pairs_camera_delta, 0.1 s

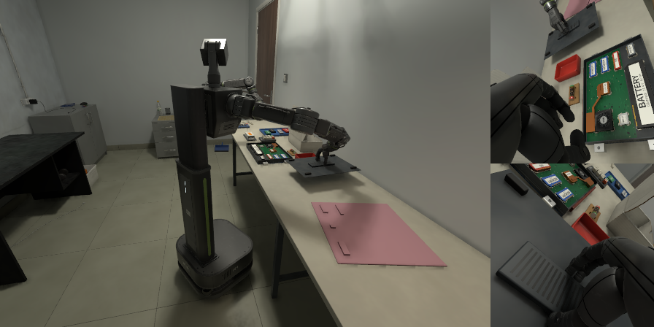R 417 -6 1221, -1 91 41, -27 -39 88, 43, tips 12 11 104, 20 67 105, 6 67 105, -8 34 48, -18 35 43. L 80 -388 1618, -2 91 41, -65 -32 68, 5, tips 15 -27 91, 15 -52 92, 5 -36 62, -8 -33 55, -18 -33 50. Base. Camera 572, 1 -91 -41

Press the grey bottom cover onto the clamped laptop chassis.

R: position x=-5 y=-2 z=+3 rotation rx=+0.0 ry=-1.2 rz=-0.4 grip=-15 thumb thumb_x=+1 thumb_y=+19 thumb_z=-3 index index_x=-1 index_y=-9 index_z=-1 middle middle_x=+0 middle_y=-9 middle_z=-2 ring ring_x=+0 ring_y=+0 ring_z=+0 little little_x=+0 little_y=+0 little_z=-1 | L: position x=+0 y=+0 z=+0 grip=-1 thumb thumb_x=+0 thumb_y=+0 thumb_z=+0 index index_x=+0 index_y=+0 index_z=+0 middle middle_x=+0 middle_y=+0 middle_z=+0 little little_x=+0 little_y=+0 little_z=+0 | base forward=+0 left=+0 turn_left=+0.0
